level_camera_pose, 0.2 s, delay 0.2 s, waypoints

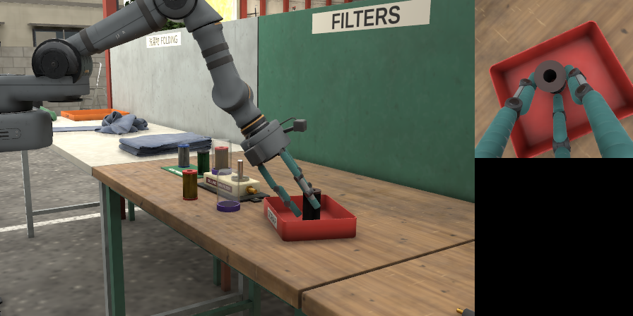R 158 306 1100, 57 82 -6, 35 -31 -89, 46. Camera 357, 0 18 98, 100 0 0
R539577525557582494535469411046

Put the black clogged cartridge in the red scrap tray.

R539577525556582494535470411078
